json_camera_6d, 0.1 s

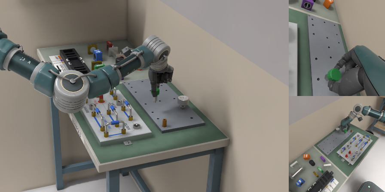R 40 -19 1700, -3 90 44, 23 -42 87, 14, tips 15 26 124, 15 65 125, 7 44 63, -10 42 56, -22 42 51. Base. Camera 840, 2 -89 -45
{"arm": {"position": [0.040, -0.019, 1.700], "rotation": [-0.972, -0.129, 0.197, 0.234, -0.424, 0.875], "gripper": 0.014, "thumb": [0.015, 0.026, 0.124], "index": [0.015, 0.065, 0.125], "middle": [0.007, 0.044, 0.063], "ring": [-0.010, 0.042, 0.056], "little": [-0.022, 0.042, 0.051]}, "base": [0.000, 0.000, 0.000]}

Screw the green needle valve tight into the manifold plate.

{"arm": {"position": [0.008, -0.025, 1.708], "rotation": [-0.996, -0.066, 0.051, 0.075, -0.438, 0.896], "gripper": 0.000, "thumb": [0.017, 0.043, 0.119], "index": [0.018, 0.049, 0.120], "middle": [0.007, 0.044, 0.063], "ring": [-0.011, 0.042, 0.057], "little": [-0.021, 0.041, 0.051]}, "base": [0.000, 0.000, 0.000]}
